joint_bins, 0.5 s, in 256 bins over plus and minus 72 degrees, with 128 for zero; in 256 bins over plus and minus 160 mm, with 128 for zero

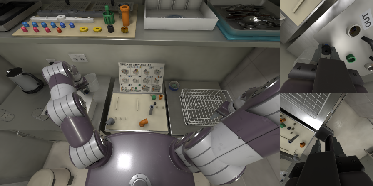R joints 53 -12 31 119 0 43 -9, 218 -396 357, 0 0 -100, -70 -71 0, 42. L joints 31 51 21 62 0 46 -169, 494 447 188, 0 0 -100, -67 74 0, 31. Torso joints 939. Base. Camera 12 3 902, 55 2 -83, 3 -100 0

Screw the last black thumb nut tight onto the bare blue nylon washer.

128 128 128 128 128 128 128 114 128 128 128 128 127 129 128 125 128 128 128 128
